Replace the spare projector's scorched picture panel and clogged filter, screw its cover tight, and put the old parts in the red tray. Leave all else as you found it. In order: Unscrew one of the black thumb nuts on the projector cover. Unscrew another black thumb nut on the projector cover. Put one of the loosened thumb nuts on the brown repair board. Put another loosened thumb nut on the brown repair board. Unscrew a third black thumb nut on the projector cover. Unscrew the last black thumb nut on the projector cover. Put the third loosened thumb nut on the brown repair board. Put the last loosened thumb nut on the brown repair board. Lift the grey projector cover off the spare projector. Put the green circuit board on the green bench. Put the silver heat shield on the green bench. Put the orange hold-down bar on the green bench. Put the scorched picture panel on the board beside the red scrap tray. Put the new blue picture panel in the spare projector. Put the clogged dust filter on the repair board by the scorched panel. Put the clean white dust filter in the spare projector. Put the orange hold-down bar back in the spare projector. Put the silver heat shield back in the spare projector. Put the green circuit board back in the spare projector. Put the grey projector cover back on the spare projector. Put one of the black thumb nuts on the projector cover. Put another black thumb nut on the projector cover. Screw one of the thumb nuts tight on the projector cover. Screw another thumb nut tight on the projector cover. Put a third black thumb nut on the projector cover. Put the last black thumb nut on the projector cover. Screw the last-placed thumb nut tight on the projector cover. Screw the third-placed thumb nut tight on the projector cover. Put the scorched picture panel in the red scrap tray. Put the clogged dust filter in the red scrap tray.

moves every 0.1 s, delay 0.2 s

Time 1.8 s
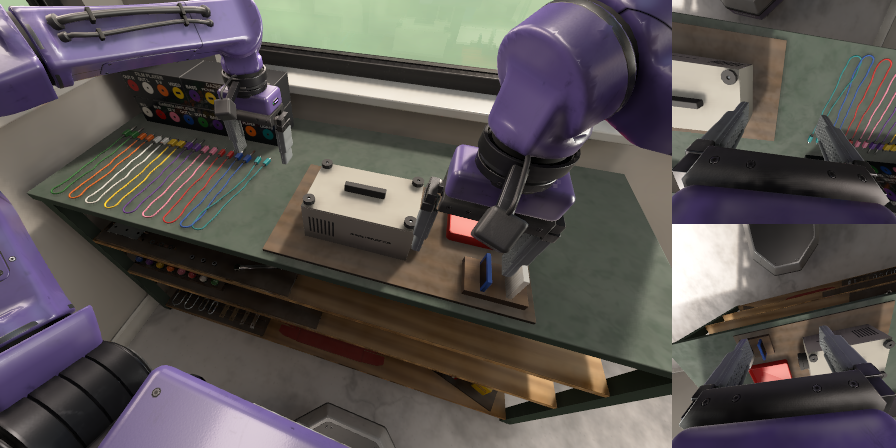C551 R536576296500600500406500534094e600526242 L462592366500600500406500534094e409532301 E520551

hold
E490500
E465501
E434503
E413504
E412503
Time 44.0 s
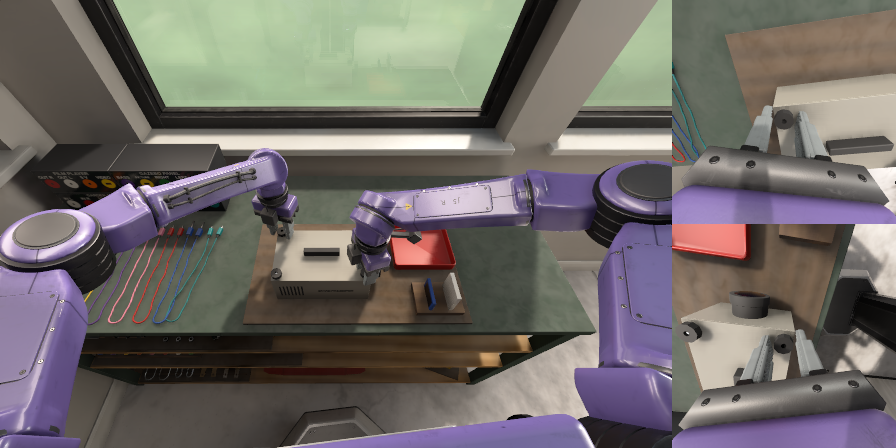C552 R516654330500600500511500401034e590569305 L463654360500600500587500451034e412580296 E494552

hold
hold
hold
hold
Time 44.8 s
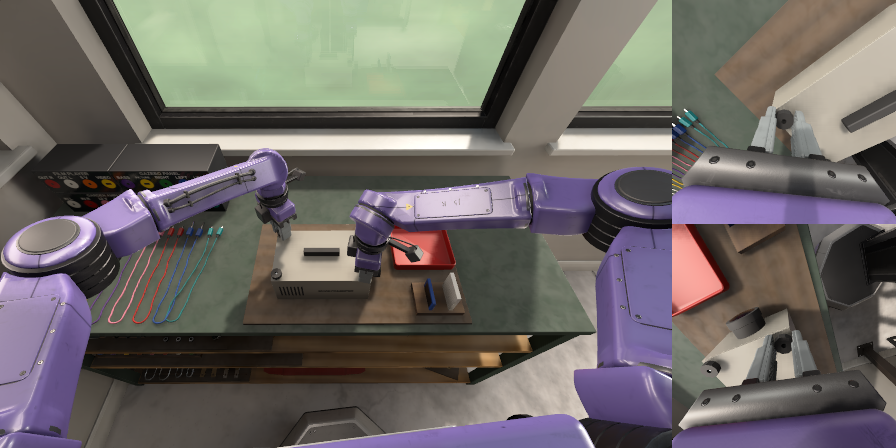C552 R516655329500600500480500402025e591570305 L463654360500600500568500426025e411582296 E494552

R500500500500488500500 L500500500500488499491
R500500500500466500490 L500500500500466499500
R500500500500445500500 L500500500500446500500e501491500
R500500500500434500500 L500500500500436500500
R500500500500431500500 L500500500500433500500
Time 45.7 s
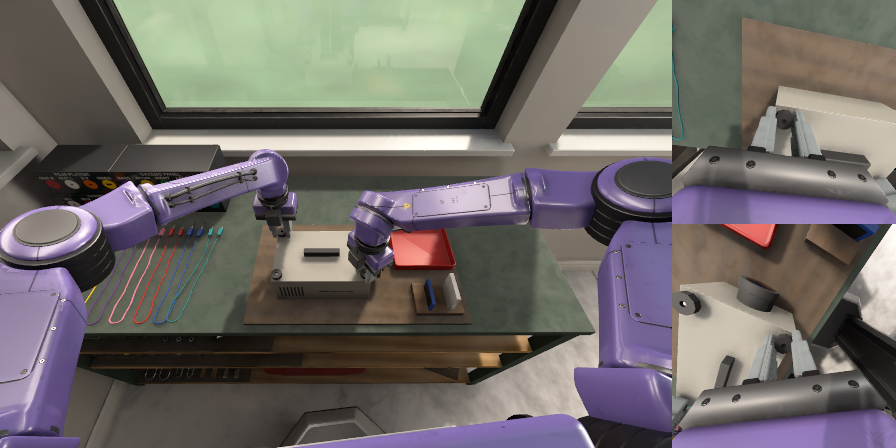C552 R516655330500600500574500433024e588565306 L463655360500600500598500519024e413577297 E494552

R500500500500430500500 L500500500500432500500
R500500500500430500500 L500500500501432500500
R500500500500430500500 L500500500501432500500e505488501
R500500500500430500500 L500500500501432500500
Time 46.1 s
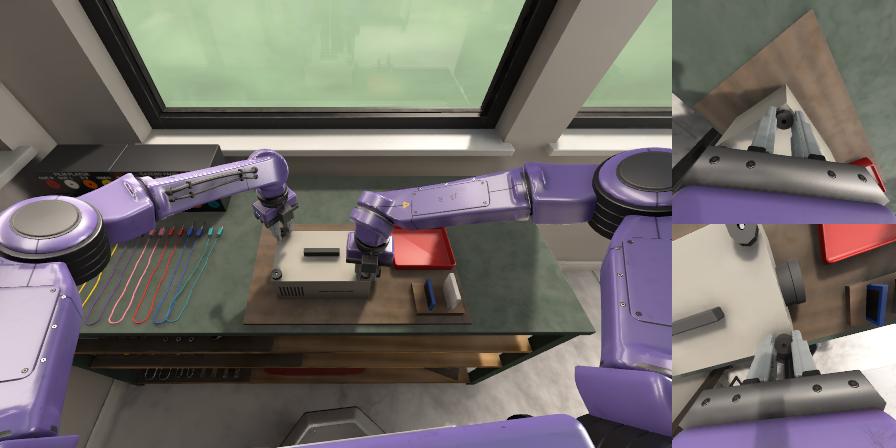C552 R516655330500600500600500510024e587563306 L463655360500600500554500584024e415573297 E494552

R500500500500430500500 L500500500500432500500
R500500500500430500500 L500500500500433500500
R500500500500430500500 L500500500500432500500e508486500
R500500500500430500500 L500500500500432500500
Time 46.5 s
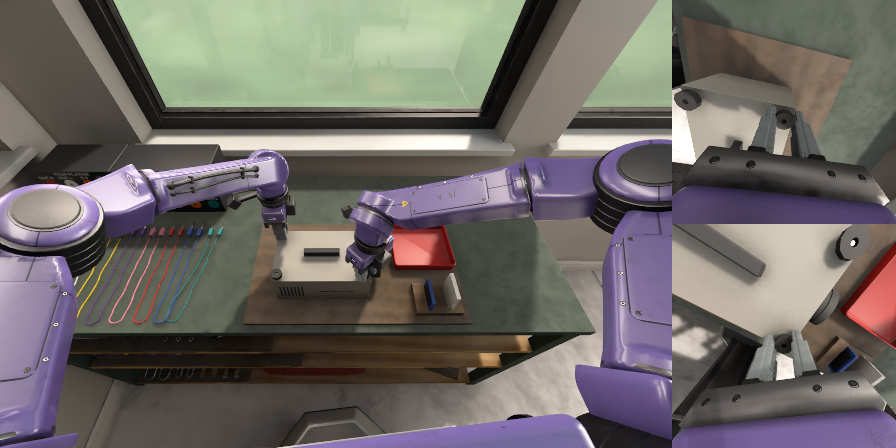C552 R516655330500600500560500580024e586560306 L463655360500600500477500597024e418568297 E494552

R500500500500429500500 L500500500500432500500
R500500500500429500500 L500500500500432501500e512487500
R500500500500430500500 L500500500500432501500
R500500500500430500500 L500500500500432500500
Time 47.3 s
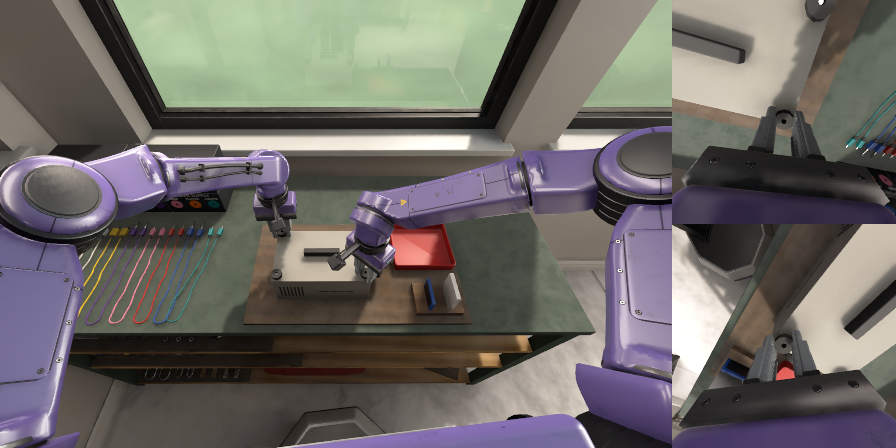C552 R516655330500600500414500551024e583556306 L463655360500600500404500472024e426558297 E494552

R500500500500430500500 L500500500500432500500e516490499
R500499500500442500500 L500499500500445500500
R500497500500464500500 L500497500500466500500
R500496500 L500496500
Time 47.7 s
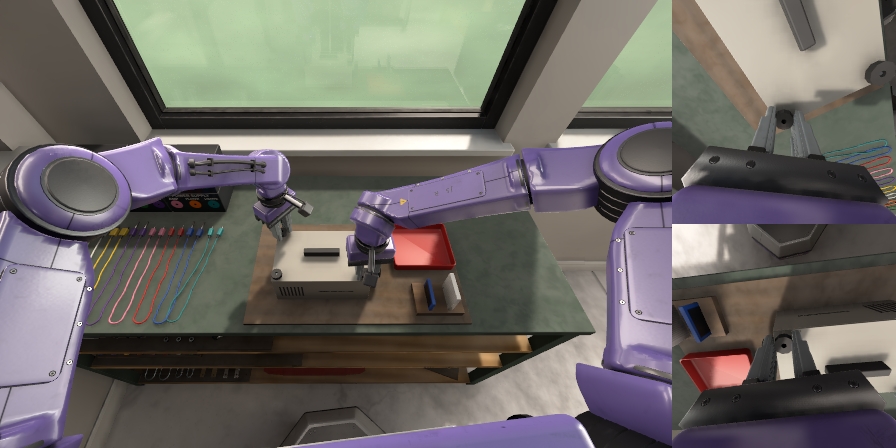C552 R516655329500600500404500471024e583555305 L463655360500600500454500411024e431554297 E494552

hold
hold
hold
hold
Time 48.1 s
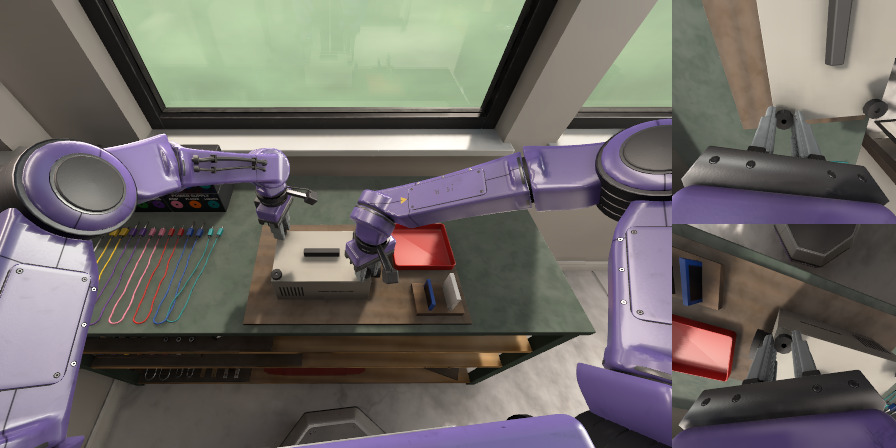C552 R516654330500600500413500451024e583554305 L463654360500600500472500404024e432553296 E494552

R500493500 L500494500
R501487499500501500500 L499488499
R507484495500505500500 L496484495500504500500
R514486491500510500500 L493485491500509500500
R524492485500516500500 L492490488500516500500
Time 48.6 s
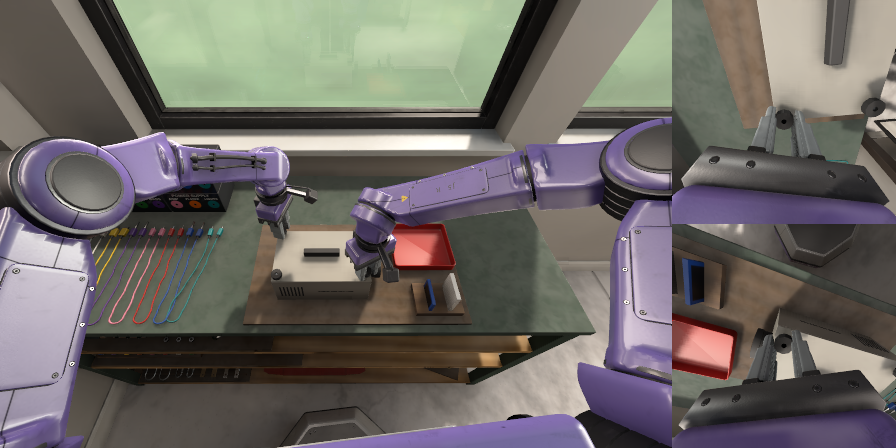C552 R516651329500600500412500452024e584553304 L463652360500600500472500404024e432551295 E494552

R531497481500520500500 L492495488500520500500
R535502478500522500500 L491499488500522500500e482495495
R535505478500523500500 L490500487500523500500e480496495
R532510480500523499500 L488501486500523500500e479496494
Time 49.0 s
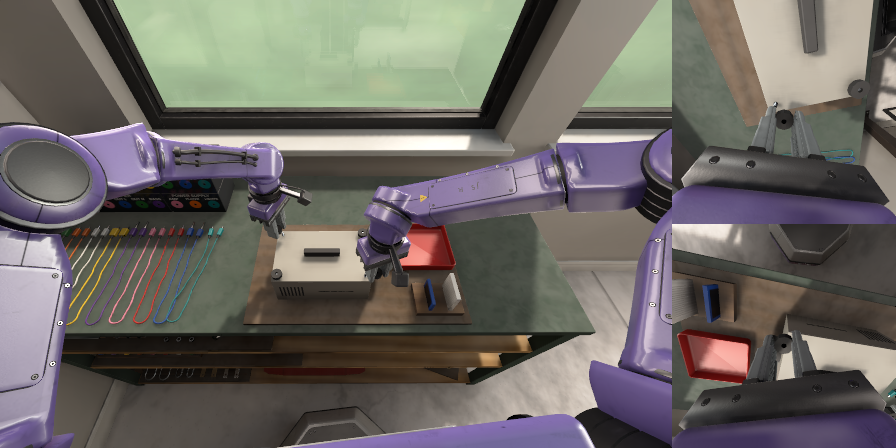C552 R524649324499600500405500469024e594551298 L460648356500600500455500411024e427547293 E494552

R528518482499522499500 L488501485500523500500e481496494
R521535487499515499500 L488501485499522500500e482497494
R515551491 L488501485499522500500e481497493
R508560495500502500500 L488501485499523500500
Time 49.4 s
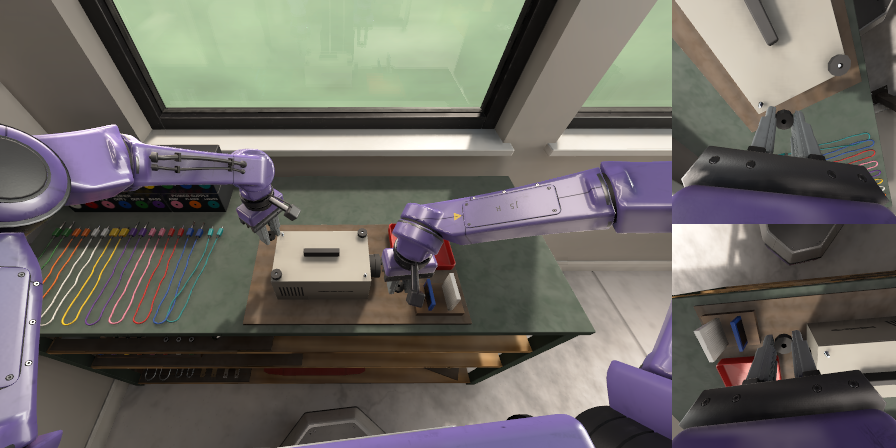C552 R535653318500600500400500496024e602554294 L456649351500600500432500427024e420546291 E494552

R503559498 L488501485500523500500
R501548499 L488501485500523500500
R500535499 L489501485500523500500
R500524500 L490502486500523500500
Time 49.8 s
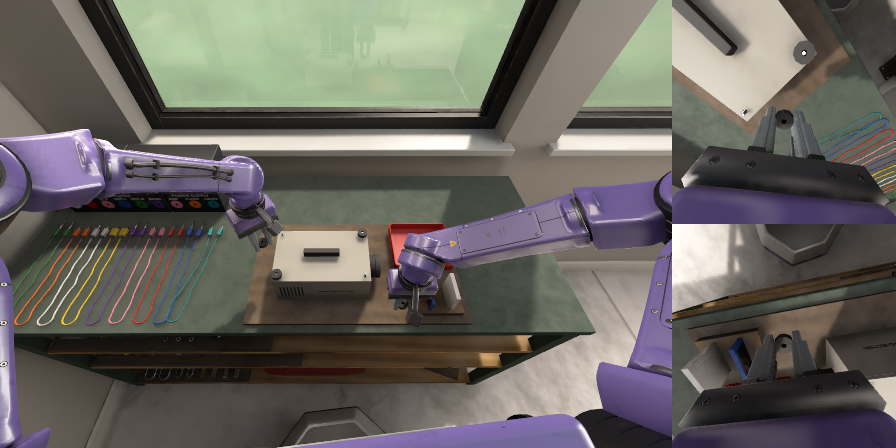C552 R538673316500600499400500500024e598563300 L452649346500600500415500448024e413545288 E494552

R500517500 L491503487500523500500e482504494
R500510500 L491505489500522500500
L491507489500522500500
L490512488500520500500
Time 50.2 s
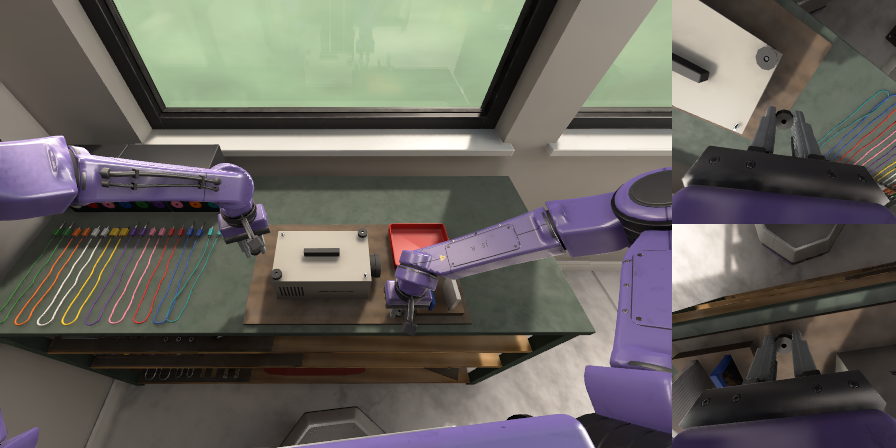C552 R538681316500600500400500500024e596568302 L448650341500600500404500473024e407545286 E494552

L490520487500518500500
L492536489500512501500e494519506
L494550492
L497557496
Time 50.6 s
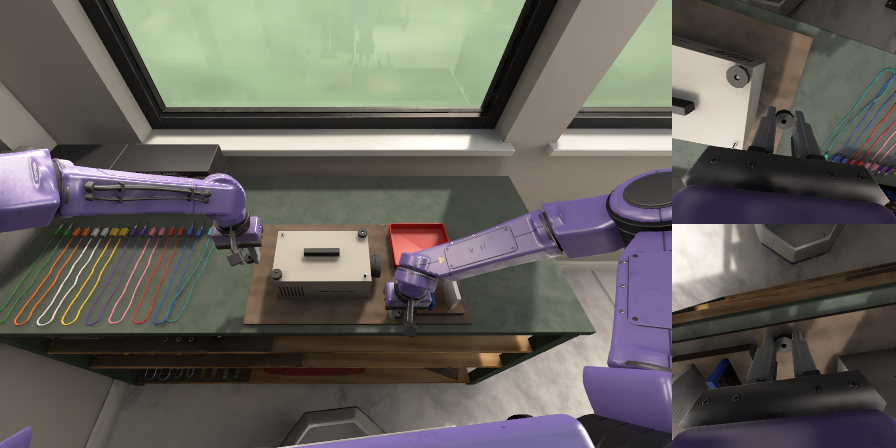C552 R538682316500600500400500499024e596568302 L445655337500600500400500496024e404549286 E494552

L499555498500500500500
L500544499
L500532500e503522507
L500521500e502517505
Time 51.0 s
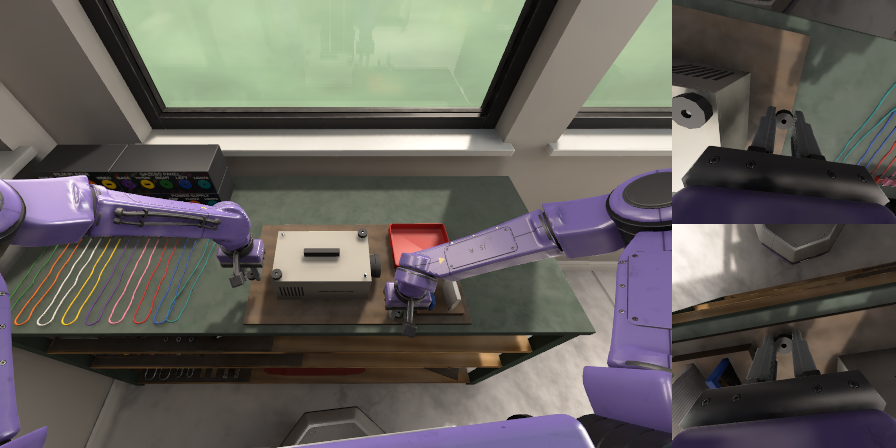C552 R538682316500600500400500499024e596568302 L444673336499600499400499500024e407559291 E494552

L499515500
L500509500
hold
hold
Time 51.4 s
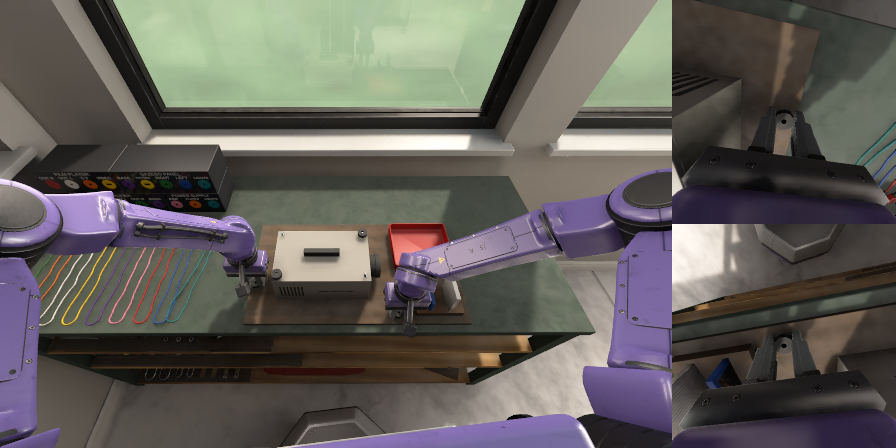C552 R538682316500600500400500499024e596568302 L444681336500600500400500499024e408564293 E494552

L500500500
hold
hold
R500500500500500500514 L500500500500500500514
hold
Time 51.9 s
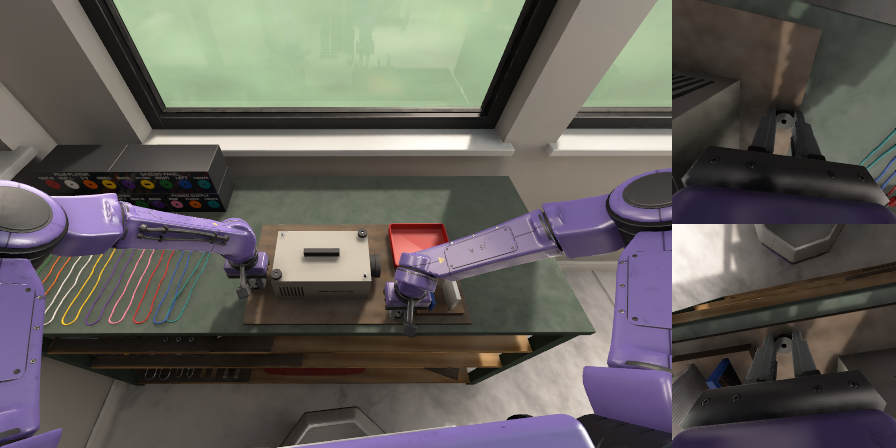C552 R538682316500600500400500499024e596568302 L444682336500600500400500499024e408564293 E494552

hold
hold
R500496500 L500497500
R500490500 L500492500
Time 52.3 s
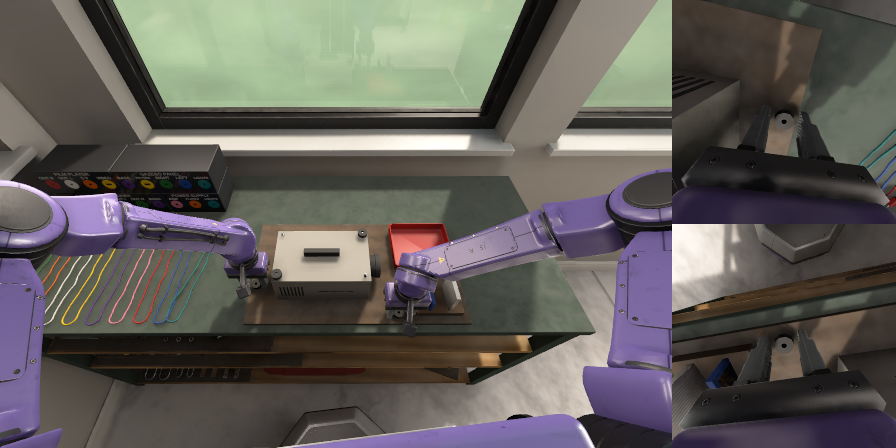C552 R538682316500600500400500499038e596568302 L444682336500600500400500499038e408564293 E494552

R500478500500504500500 L500481500500504500500
R500463500500512500500 L500468500500512500500
R500450500500519500500 L500455500500519500500
R499440499500523500500 L500446499500523500500e481474482
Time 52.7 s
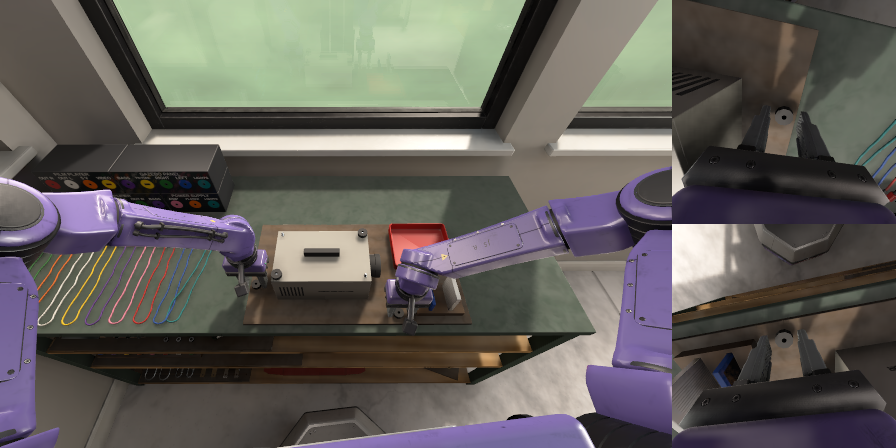C552 R538675316500600500400500504038e598564300 L444676336500600500400500504038e406561292 E494552

R498436501500524500500 L500441499500524500500e480473479
R497435505500524500500 L501439499500524500500e482475479
R491443517500524500500 L510443496499524500500e489478483
R483458533499525500500 L524451492499524500500
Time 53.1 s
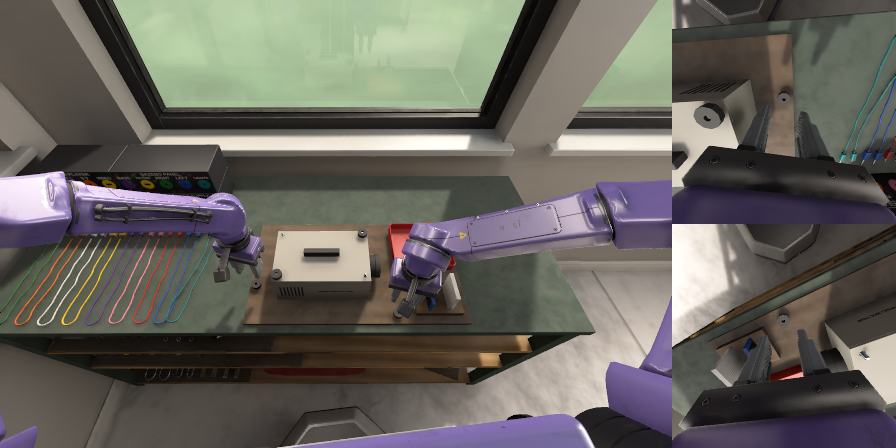C552 R538654317500600501405499532038e605555292 L444657336500600501405500531038e400551285 E494552

R476475548499525500500 L536465488499525500500
R472489557499524500500 L543481486500525500500
R470496560500524500500 L539493487500523500500
R469500560500524500500 L530499490500521500500
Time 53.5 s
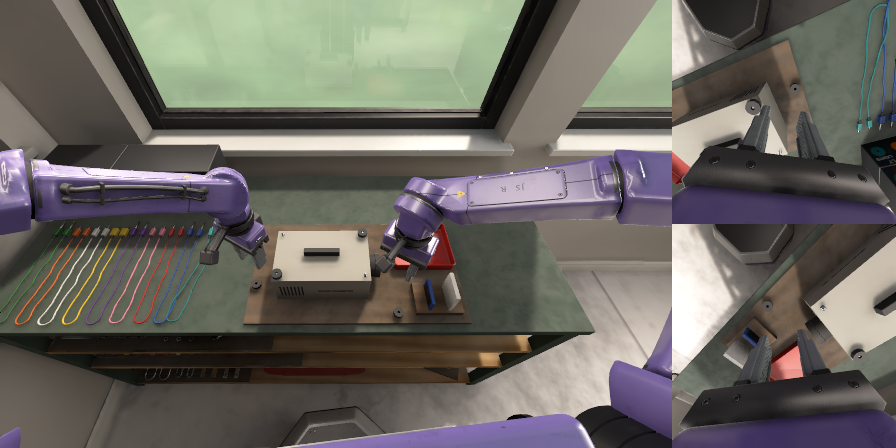C552 R531643331500600500418500558038e598551296 L454643332500600500418500558038e401545283 E494552

R469500558501524500500 L518500493499517500500
R471500555501524500500 L509500496499511500500
R476500546501524500500
R483501534501523501500 L501500500
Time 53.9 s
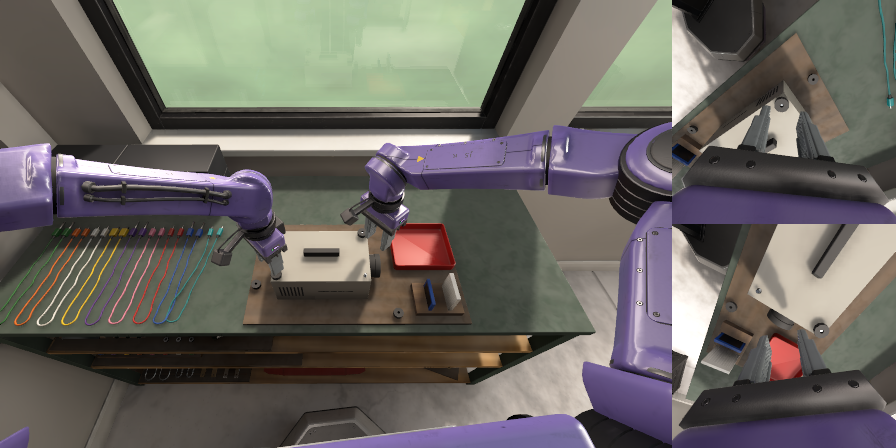C552 R520643350500600499438501579038e582555305 L462643329500600500433500574038e405545285 E494552

R490501521501519501500
R496500511
R499500504501505500500
hold
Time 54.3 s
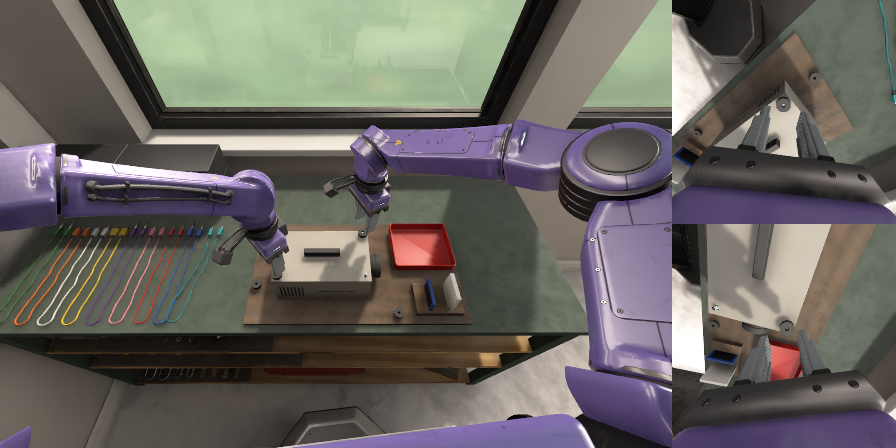C552 R516643359500600500458500591038e575558308 L463643329500600500434500575038e405545285 E494552

hold
hold
hold
hold
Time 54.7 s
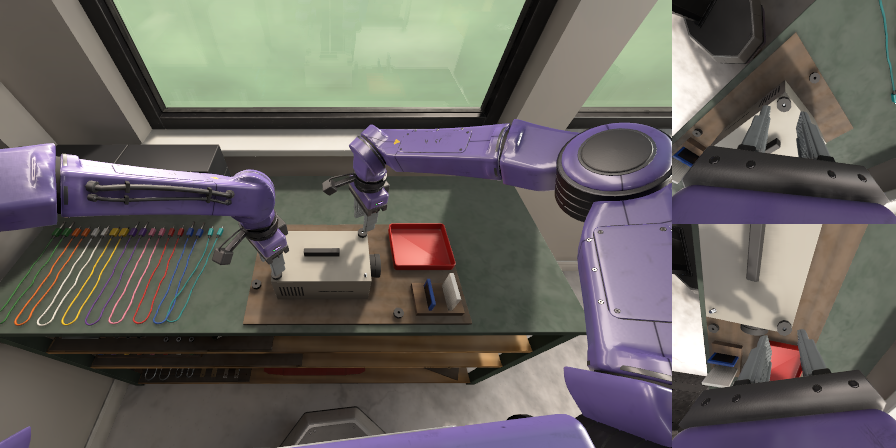C552 R516643360500600500459500591038e575558308 L463643329500600500433500575038e406545285 E494552

R500506500500508500500 L500506500501508500500e496509502
R500514500500516500497 L500514500501516500497
R499524500500522500500 L500525500500522500500
R499530501500524500500 L500530500500524500500
R500530500500524500500 L500529500500524500500
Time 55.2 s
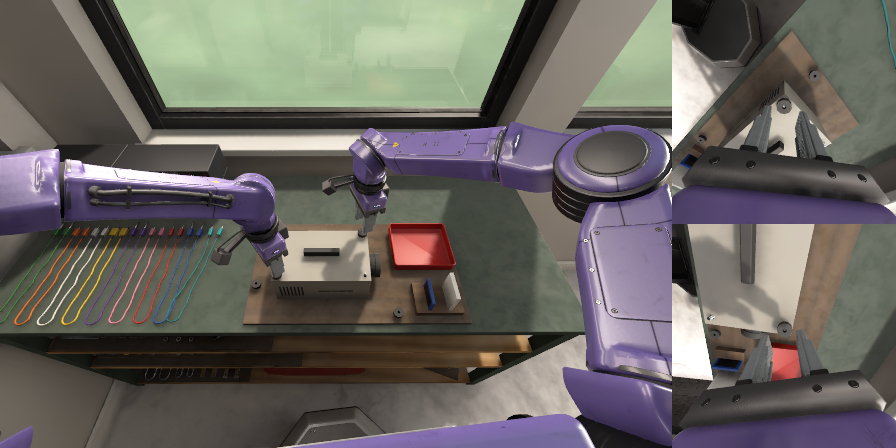C552 R516646360500600500473500596035e574560309 L463647330500600500445500584035e404549287 E494552

R501524500500526500500 L500523500500526500500
R501514499500537500500 L500514500500536500500e493519503
R500506499500550500500 L500507499500549500500e489520501
R499501500500560500500 L500502499500558499500e488518499
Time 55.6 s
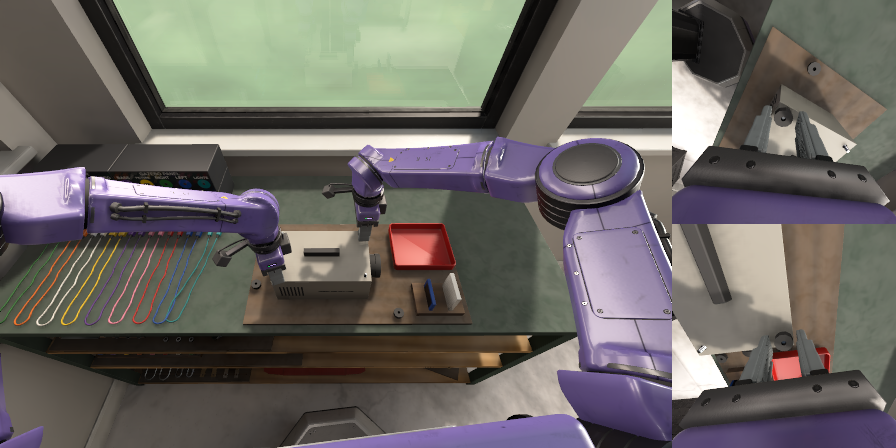C552 R516655360500600500505500600035e573564310 L463655329499600500475500597035e404556289 E494552

R499500500500565500500 L500500500500562499500
R500500500500566500500 L500500500500563500500e490516498
R500500500500566500500 L500500500501563500500
R500499500500566500500 L500500500500563500500
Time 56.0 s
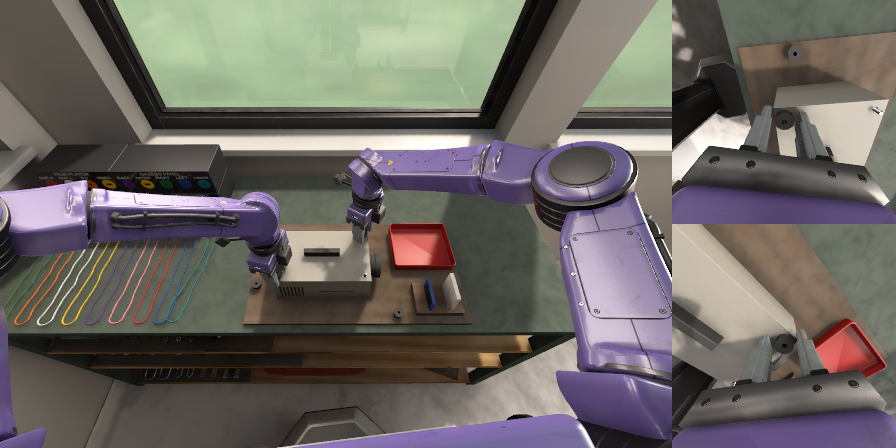C552 R516656360500600500571500570035e573565310 L463656329500600500544500590035e400562289 E494552

R500499500500566500500 L500500500500563500500e492516498
R500500500500566500500 L500500500500563500500
R500500500500565500500 L500500500500563500500
R500500500500565500500 L500500500500563500500e494514498
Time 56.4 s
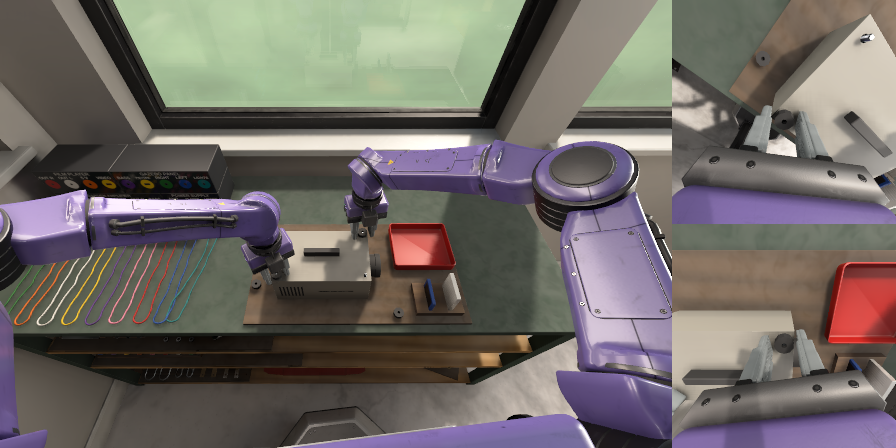C552 R516656360500600500600500499035e573565310 L463656329500600500594500535035e398567288 E494552

R500500499500566500500 L500500500500559500500
R500500499500566500500 L500500500500542500500
R500500499500566500500
R500500500500566500500
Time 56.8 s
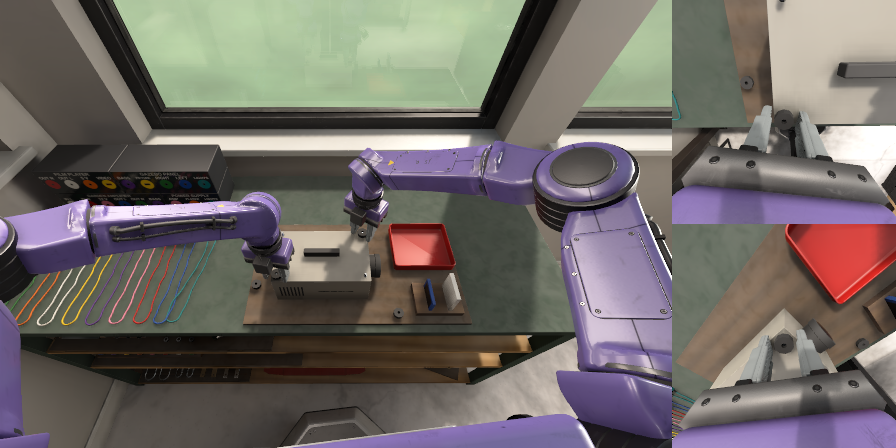C552 R516656360500600500571500429035e573565310 L463656329500600500595500468035e396572288 E494552

R500500500500566500500
R500500500500565500500
R500500500499562500500
R500500500499544500500
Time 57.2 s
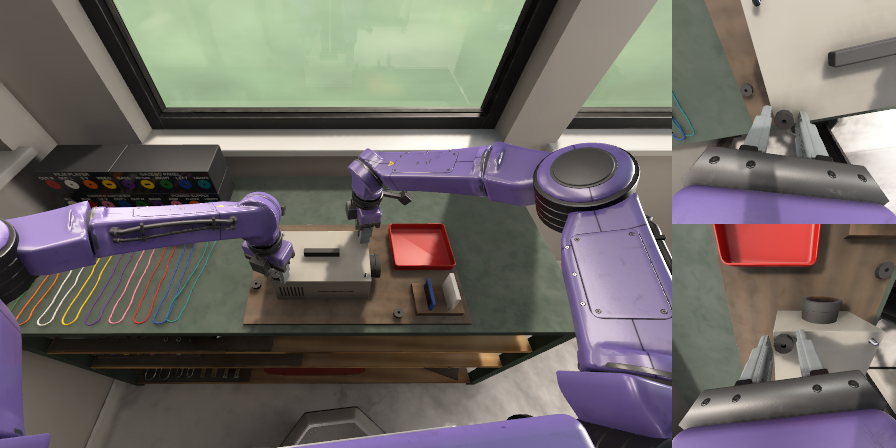C552 R516656360500600500500500400035e574565310 L463656329500600500593500462035e396572288 E494552

hold
hold
hold
hold
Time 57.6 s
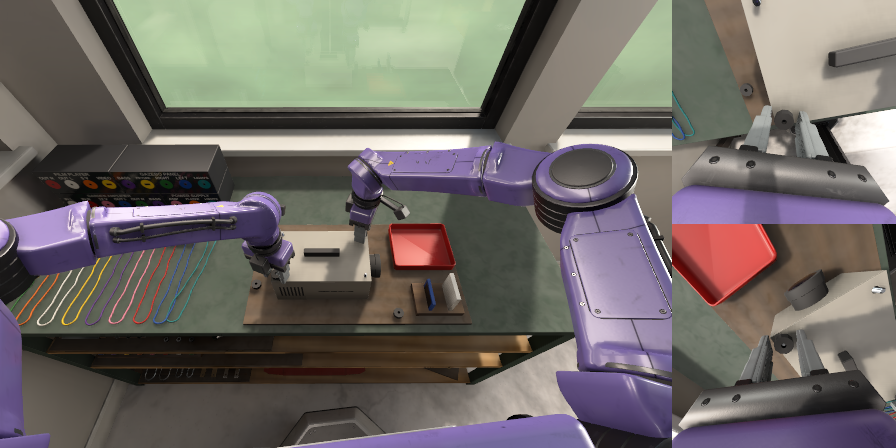C552 R516656360500600500462500407035e573566310 L463656329500600500593500463035e396572288 E494552

R500500500500500500482 L500500500500501500482
hold
hold
hold
